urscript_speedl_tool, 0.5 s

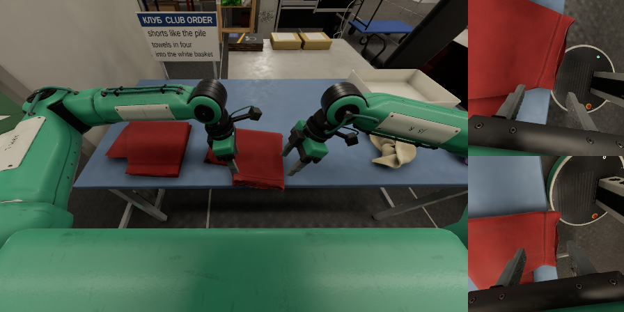R 166 407 260, -30 95 -9, 3 -9 -100, 65. L 3 405 267, 27 96 -7, -2 -7 -100, 65. Base. Head 0 55. Camera 526, 0 82 57, 100 0 0

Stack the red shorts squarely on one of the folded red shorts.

speedl(in_tool([-0.022, -0.166, -0.032, 0.02, 0.07, 0.01]), a=5) # right
rq_move(105) # right
speedl(in_tool([-0.037, -0.174, -0.045, 0.01, -0.07, -0.01]), a=5) # left
rq_move(105) # left
set_base([0.000, 0.000, 0.000])
set_head([0.00, 0.00])
